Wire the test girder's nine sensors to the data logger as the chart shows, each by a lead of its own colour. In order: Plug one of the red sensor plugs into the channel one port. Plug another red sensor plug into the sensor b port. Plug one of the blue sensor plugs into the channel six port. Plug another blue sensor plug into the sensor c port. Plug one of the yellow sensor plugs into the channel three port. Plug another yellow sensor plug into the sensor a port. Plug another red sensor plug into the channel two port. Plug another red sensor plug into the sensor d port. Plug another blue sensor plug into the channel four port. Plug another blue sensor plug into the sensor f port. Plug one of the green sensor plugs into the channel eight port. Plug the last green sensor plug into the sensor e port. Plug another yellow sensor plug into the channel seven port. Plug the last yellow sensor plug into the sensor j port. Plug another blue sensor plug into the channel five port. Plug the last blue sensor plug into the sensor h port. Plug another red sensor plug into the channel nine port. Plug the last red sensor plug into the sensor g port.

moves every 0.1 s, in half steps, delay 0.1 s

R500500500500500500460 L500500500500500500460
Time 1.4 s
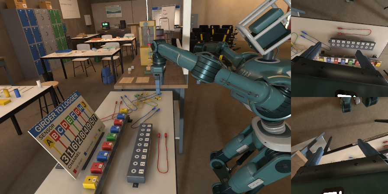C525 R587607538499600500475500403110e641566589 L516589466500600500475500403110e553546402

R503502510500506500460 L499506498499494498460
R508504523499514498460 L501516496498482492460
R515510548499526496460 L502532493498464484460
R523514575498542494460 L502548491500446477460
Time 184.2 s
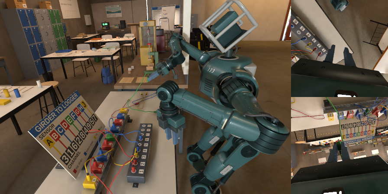C525 R500590501416555495506500400012e554544580 L522614390509599505555500416029e579578349

R471582419499492494500e443538419
R471584421499494494500
R471586423501494494500
R472590431501496494500e462556428
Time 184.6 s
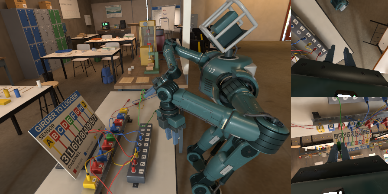C525 R494609483419559491511500401012e540552562 L522614390509599505555500416029e579578349

R476598441501496496500e469560436
R484606456499496496500e477566447
R490610471e482570460
R492596487500498500500e489564475
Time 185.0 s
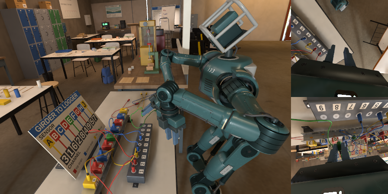C525 R490631471422561489513500401012e533565547 L522614390509599506555500416029e579578349

R495574497e494548485
R498544502
R500520502
hold
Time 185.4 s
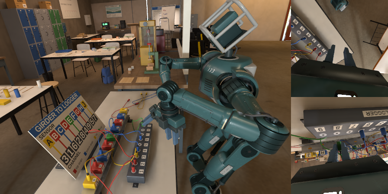C525 R489645470422561489514500401012e531576543 L522614390509599506555500416029e579578349

hold
hold
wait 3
R498510500
R496520503
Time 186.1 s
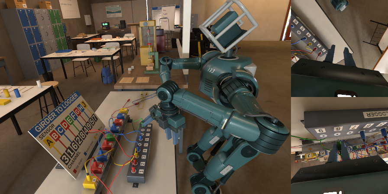C525 R489645470422561489514500401012e531577543 L522614390509599506555500416029e579578349

R498520500
R500514500
R500514500
R500516500
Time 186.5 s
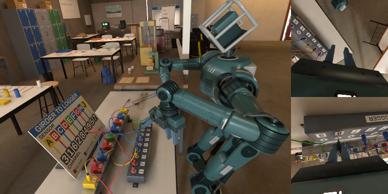C525 R489649470422561489514500401012e531580542 L522614390509599506555500416029e579578349

R500522502
R502528502e499508496
R503530504
R503530504
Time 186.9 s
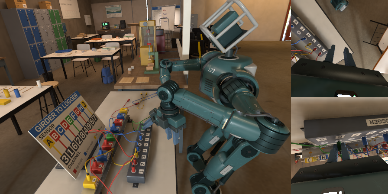C525 R489651470421560489514500401012e531581541 L523614390508599506555500416029e579578349

R503526504501500494500
hold
hold
R500516502
R498508502
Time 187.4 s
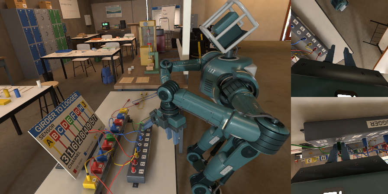C525 R489652470420559488514500401012e531582541 L523614390508600506555500416029e579578349

R498504500
R498500500
R500498502
hold
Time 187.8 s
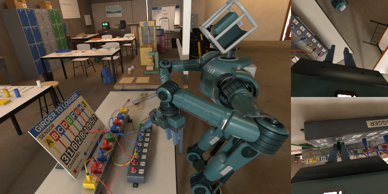C525 R489652470422561489514500401012e531581542 L522614390509599506555500416029e579579349

hold
R500498500502500500516
hold
hold
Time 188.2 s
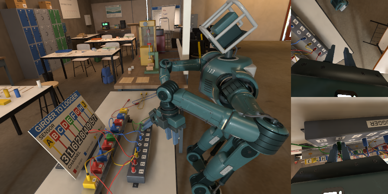C525 R489652470422562489514500401019e531581542 L522614390509599506555500416029e579578349

hold
R502498500 L500502502
R512486502 L498504518502498498500
R525468505 L494508541503496494500
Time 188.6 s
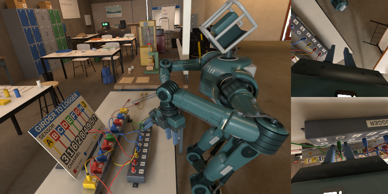C525 R489651470422562489514501401028e531581542 L522614391509599506555500416029e579578349

R539436507e502454516 L490514574507494489500
R548410510498502500500e505436522 L486522601510492486500
R542398525499506496500e511428535 L485526615512490486500
R531404546500510488500e519430548 L484526619512490486500
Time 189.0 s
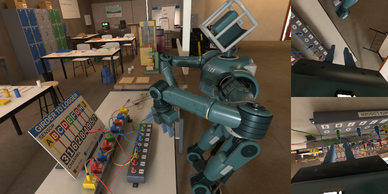C525 R499636472422562489514500401028e532572545 L520618408517598512559499419029e570569353

R533432578502518482500e523444565 L482524622514490484500
R540464603503524475500e527464579 L483524623514490486500
R546482615500526472500e533480592 L483524623514490486500
R546488617498528472500e540488598 L483524623514490486500
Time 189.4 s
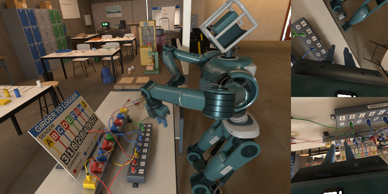C525 R507623490432573500500500400028e537560559 L516623435527594522565499424029e551560365

R547492619498528472500e550490598 L482524622516488486500
R548492619498528470500 L482524622516488488500
R548492617496528470500 L482524622516490488500
R546492617494528471500 L483522623516490488500e442522581
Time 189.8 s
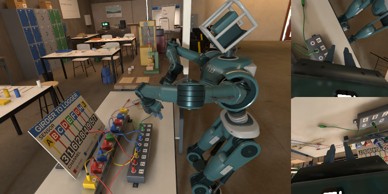C525 R517620516450586510479500402028e548558581 L512629462535588534571499429029e535560381

R546492619492528471500 L480522622516488488500e449526582
R548492619490528473500 L480524622516488488500e455534583
R548492617490528473500 L482524622516490488500
R548492617488528473500 L482524622517490490500
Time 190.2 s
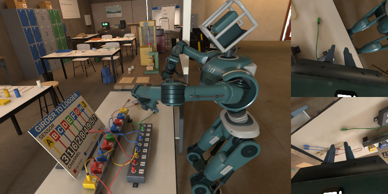C525 R527618541471595512460499408028e569561603 L508634488540579546576499435029e523566399

R546490617488528473500 L480524622517488490500
R546490617486528474500 L482528620517488490500
R546490617485528476500 L483538615517490490500
R548492617485528476500 L486550605515490492500
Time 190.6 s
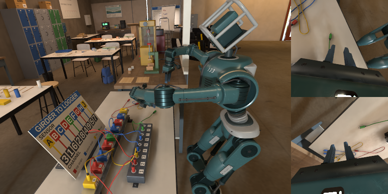C525 R537616567491599506442499419028e594570615 L505640515543570558581499441029e518578419

R545492611485526478500 L492558574509492495500e507556566
R540492598485522482500 L497558539506496497500e508542543
R527496565490516487500 L498542514
R513498533495508493500 L499520504
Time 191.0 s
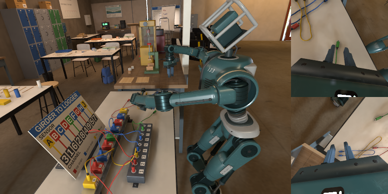C525 R546614589505600494428499430028e611578617 L504652528543564563583499444029e518591434

R504500512 L498506500
R501500504500502500500
hold
hold
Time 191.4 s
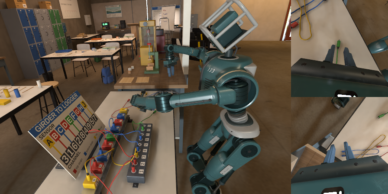C525 R547614591507599492427500432028e614579617 L504654529543564564583500444029e519593435

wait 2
L505506507
L510514517
L518526528500498500500
L521534535
